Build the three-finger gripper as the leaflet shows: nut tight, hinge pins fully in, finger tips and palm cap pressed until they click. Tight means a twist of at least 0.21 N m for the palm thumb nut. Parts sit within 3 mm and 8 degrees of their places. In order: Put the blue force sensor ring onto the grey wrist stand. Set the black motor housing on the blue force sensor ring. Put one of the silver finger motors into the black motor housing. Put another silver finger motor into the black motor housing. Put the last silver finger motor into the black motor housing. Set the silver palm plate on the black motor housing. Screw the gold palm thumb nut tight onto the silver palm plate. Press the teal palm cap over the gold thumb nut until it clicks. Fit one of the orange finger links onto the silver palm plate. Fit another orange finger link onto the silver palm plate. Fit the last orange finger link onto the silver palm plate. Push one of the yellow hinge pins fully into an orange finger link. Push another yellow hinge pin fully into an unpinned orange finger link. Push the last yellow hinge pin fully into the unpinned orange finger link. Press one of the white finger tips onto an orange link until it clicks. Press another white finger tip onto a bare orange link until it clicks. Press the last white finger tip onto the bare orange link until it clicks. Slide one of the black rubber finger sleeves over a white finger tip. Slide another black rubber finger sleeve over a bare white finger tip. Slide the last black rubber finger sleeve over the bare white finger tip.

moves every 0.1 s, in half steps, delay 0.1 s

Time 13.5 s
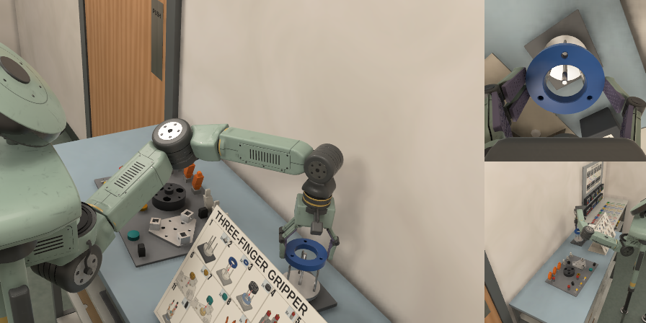C531 R556718512499600499600501494099e475672548

R499502502
hold
hold
R498502501
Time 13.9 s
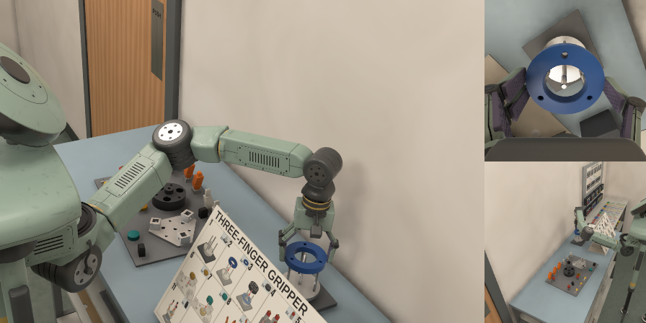C531 R556719512500600499600500494099e475672548

R498506501
R498510501
R500510500
R500508500
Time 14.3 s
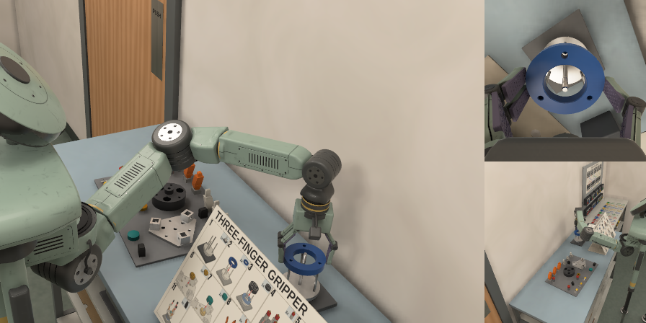C531 R556721512499600499600500494099e474673549

R500506500
hold
hold
hold
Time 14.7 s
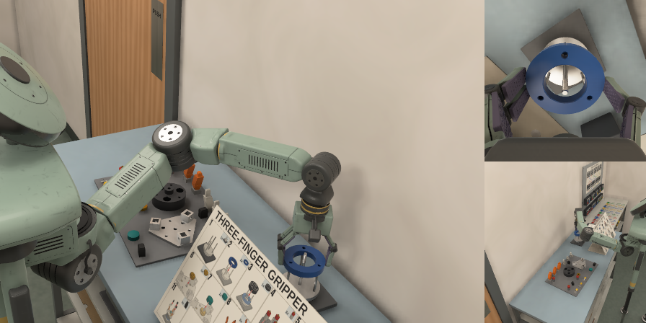C531 R556722512499600499600500494099e474673549

R500508500
R500518500
R500534500
R500542500
R500548500
